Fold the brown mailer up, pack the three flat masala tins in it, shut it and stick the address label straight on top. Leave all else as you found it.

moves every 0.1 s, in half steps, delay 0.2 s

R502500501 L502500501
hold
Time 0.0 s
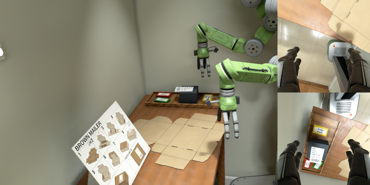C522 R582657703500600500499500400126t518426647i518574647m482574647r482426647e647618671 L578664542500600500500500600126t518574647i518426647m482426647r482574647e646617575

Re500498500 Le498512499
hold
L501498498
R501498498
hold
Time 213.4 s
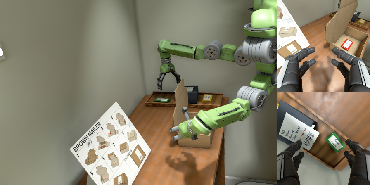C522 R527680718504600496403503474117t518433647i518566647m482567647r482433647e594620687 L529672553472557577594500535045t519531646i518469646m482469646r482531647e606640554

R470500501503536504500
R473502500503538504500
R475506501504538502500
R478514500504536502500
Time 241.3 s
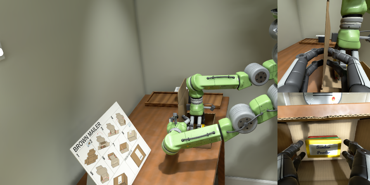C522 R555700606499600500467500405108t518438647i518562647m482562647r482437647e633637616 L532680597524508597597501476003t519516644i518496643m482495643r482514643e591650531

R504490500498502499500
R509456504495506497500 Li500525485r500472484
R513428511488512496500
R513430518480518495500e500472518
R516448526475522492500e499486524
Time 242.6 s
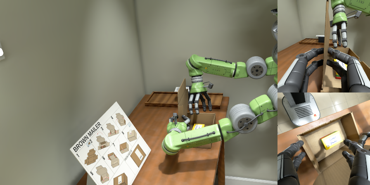C522 R564682624502590457431470434107t518438647i518562647m482562647r482437647e636633630 L532680597524508597597501476003t519515644i518496643m482495643r482514643e591650531

R521500551475524492500
R521498551474524494500
R517498551474524494500
R514498547477522493500e497498532
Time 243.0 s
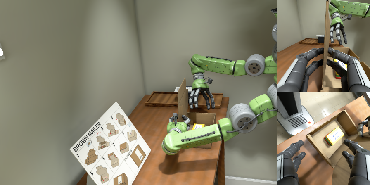C522 R568682635497580440419463455107t518438647i518562647m482562647r482437647e638631636 L532680597524508597597501476003t519515644i518496643m482495643r482514643e590650531

R509498527488512496500e497504519
hold
R502498496500500500500
R502498496
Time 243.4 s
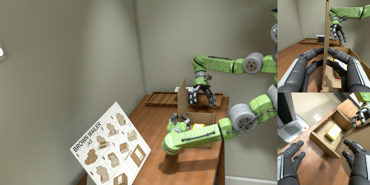C522 R569681641493573432414461467107t518438647i518562647m482562647r482437647e637631640 L532680597524508597597501476003t519515644i518496643m482495643r482514643e591650531

R503498504498502499500t500503500i500497500m500497500r500504500 Lt500487494i500518490m500521487r500479489
R505496525488512496500t500509500i500491500m500491500r500509500 L504498497t500496499i500506498m500507497r500493498
R507492544479520494500t500511500i500488500m500488500r500512500e494494535 L506498496t500501500i500499500m500499500r500501500
R505490552474524494500t500509500i500488500m500488500r500512500e493498541 L506498496t500501500i500499500m500499500r500501500
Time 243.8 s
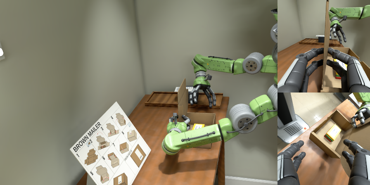C522 R569681643491570430412461472101t518442647i518559647m482558647r482441647e637631642 L533680596524508597597501476004t519516644i518496643m482495644r482514644e591650531

R504490551474524494500t500506500i500488500m500488500r500512500e492502543 L506500496t500501500i500499500m500499500r500501500
R500488549475524492500t500504500i500488500m500488500r500512500e493506541 L506500496t500502500i500498500m500499500r500502500e500502500
R495488545475526492500t500505500i500488500m500488500r500512500e493506541 L504498491t500507500i500491500m500491500r500507500e499494497
R489490539474526494500t500507500i500488500m500488500r500512500 L496500467t500517501i500475501m500476501r500516502e489492490
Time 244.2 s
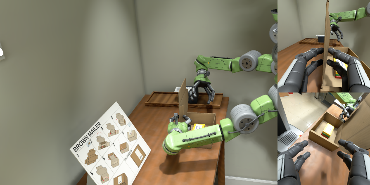C522 R569679653482558420407463493078t518451647i518545647m482545647r482454646e636630649 L533680596524508597597501476009t519518644i518493644m482492644r482516644e592651530

R483490534474524494500t500508500i500495500m500495500r500505500 L488502443t500521502i500470501m500471501r500521502
R474492525475524492500t500509500i500495500m500495500r500505500 L484502434t500513501i500480501m500482501r500519501
R466492519477526493500t500511500i500497500m500497500r500504500 L484502434t500503501i500493501m500494501r500507501
R462494514476526495500t500507499i500487498m500487498r500513498 L484502434t500497500i500501501r500498500
